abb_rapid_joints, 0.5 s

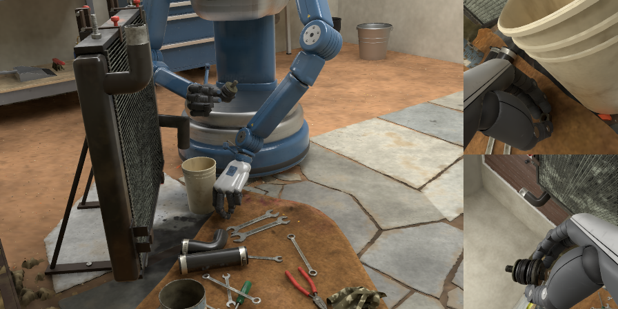R joints 2 20 -50 99 71 31 23, 609 88 485, 48 87 8, 84 -49 24, 43, tips 21 34 177, 33 99 177, 8 98 178, -14 61 79, -31 59 72. L joints 48 20 -123 70 -11 -34 109, 572 67 25, 0 0 -100, -91 41 0, 14, tips 22 -50 176, 34 -85 177, 8 -86 178, -14 -61 80, -31 -59 72. Torso joints 35. Camera 2071 504 942, -88 -24 -40, -24 97 -6
T_ROB_R: MoveAbsJ [2.4,20.2,-50.3,99.5,71.2,31.0,23.0], vmax, fine, tool0;
T_ROB_R: g_MoveTo 43.5;
T_ROB_R: Set_thumb [21.4,33.7,176.5];
T_ROB_R: Set_index [33.4,99.0,177.4];
T_ROB_R: Set_middle [8.0,97.9,177.8];
T_ROB_R: Set_ring [-14.2,60.9,79.3];
T_ROB_R: Set_little [-31.0,59.2,72.3];
T_ROB_L: MoveAbsJ [48.4,20.0,-122.7,69.8,-11.0,-34.0,109.2], vmax, fine, tool0;
T_ROB_L: g_MoveTo 13.5;
T_ROB_L: Set_thumb [22.4,-50.5,175.7];
T_ROB_L: Set_index [33.7,-84.8,177.0];
T_ROB_L: Set_middle [8.3,-85.7,177.6];
T_ROB_L: Set_ring [-14.0,-60.5,79.7];
T_ROB_L: Set_little [-31.0,-59.2,72.2];
Set_torso [34.9];

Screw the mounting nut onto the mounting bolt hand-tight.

T_ROB_R: MoveAbsJ [2.4,20.2,-50.3,99.5,71.2,31.0,23.1], vmax, fine, tool0;
T_ROB_R: g_MoveTo 28.6;
T_ROB_R: Set_thumb [27.3,73.9,163.4];
T_ROB_R: Set_index [30.3,76.5,170.7];
T_ROB_R: Set_middle [7.9,81.1,172.4];
T_ROB_R: Set_ring [-14.4,61.3,78.7];
T_ROB_R: Set_little [-30.2,58.8,72.9];
T_ROB_L: MoveAbsJ [49.8,21.2,-122.8,73.1,-9.6,-35.5,107.8], vmax, fine, tool0;
T_ROB_L: g_MoveTo 0.2;
T_ROB_L: Set_thumb [22.4,-65.5,170.7];
T_ROB_L: Set_index [32.9,-80.4,175.8];
T_ROB_L: Set_middle [8.3,-76.8,173.6];
T_ROB_L: Set_ring [-14.2,-60.6,79.6];
T_ROB_L: Set_little [-30.4,-59.2,72.1];
